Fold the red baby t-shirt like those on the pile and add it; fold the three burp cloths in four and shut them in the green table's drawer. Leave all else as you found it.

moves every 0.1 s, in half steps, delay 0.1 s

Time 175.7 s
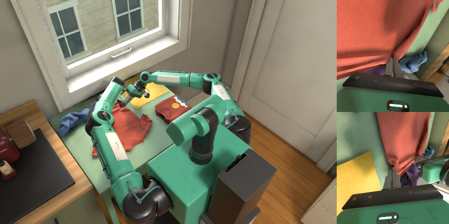C548 R437786524435568466451428450002e562736516 L405782501445579474442441443004e433713424

hold
hold
L500498494
hold
hold
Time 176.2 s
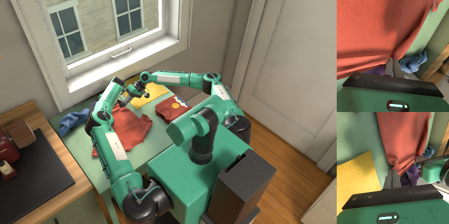C548 R437785524435568466451428450002e562736516 L405782500445579474442441443004e433712424

hold
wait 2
R497496500501500498500 L500498500
R495496503504500498500 L497498503502502501500
R492496506 L495498506
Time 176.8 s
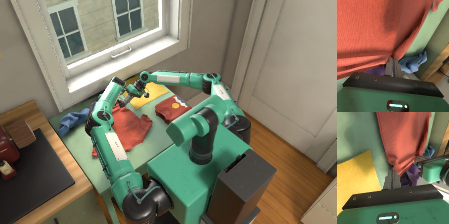C548 R437785524435568466451429450002e561736516 L405782501445579475442441443004e433712424

R492496506503502500500 L495498506503502503500
R493496505506502500500 L498498506
R496496505506502500500 L496496505503500503512
R496496502 L496494499
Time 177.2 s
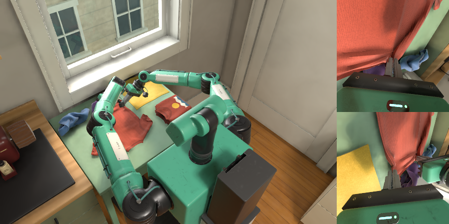C548 R436785526435570469450431448002e560735516 L404782503443579476442441443004e434713425

L494492492502500501519
L492488488
L490488487501500498512
L492490488
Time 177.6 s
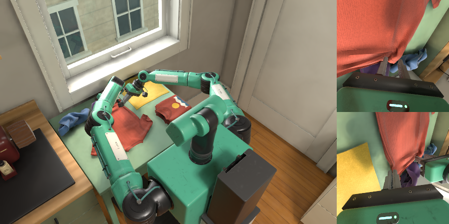C548 R435785526435570470450431448002e559735516 L403781502443579477443442442039e433712424

L494488489
L504478498504502495500
L513466506507502492500
L516462506509500489500
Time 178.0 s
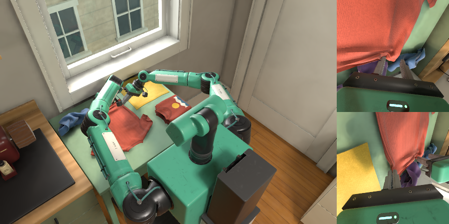C548 R435785527435570470450431448002e559735516 L402777501445581479441444442042e430709422

L516466503509500489500
L511468499509502489500
L510472495508502488500
L509474492508502488500
